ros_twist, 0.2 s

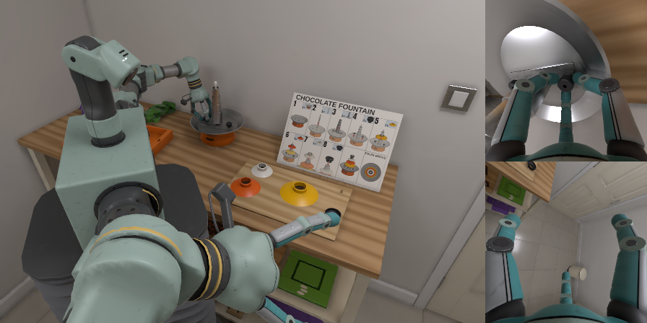R 258 -403 447, 80 19 -57, 46 -81 36, 142, tips 0 -82 147, 71 41 147, -71 41 147. L 372 680 96, 19 -18 -96, -85 46 -26, 24, tips 0 21 147, 17 -11 147, -17 -10 147. Camera 103 -636 820, 26 76 -59, 95 -32 0

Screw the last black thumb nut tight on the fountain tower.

right_twist: {linear: {x: 0.000, y: 0.000, z: 0.000}, angular: {x: 0.00, y: 0.00, z: 0.00}}
right_gripper: {position: 0.142}
right_thumb: {thumb_x: 0.000, thumb_y: 0.000, thumb_z: 0.000}
right_index: {index_x: 0.000, index_y: 0.000, index_z: 0.000}
right_middle: {middle_x: 0.000, middle_y: 0.000, middle_z: 0.000}
left_twist: {linear: {x: 0.000, y: 0.000, z: 0.002}, angular: {x: 0.40, y: -0.36, z: -1.93}}
left_gripper: {position: 0.006}
left_thumb: {thumb_x: 0.000, thumb_y: -0.049, thumb_z: -0.026}
left_index: {index_x: -0.054, index_y: 0.034, index_z: -0.035}
left_middle: {middle_x: 0.056, middle_y: 0.034, middle_z: -0.035}
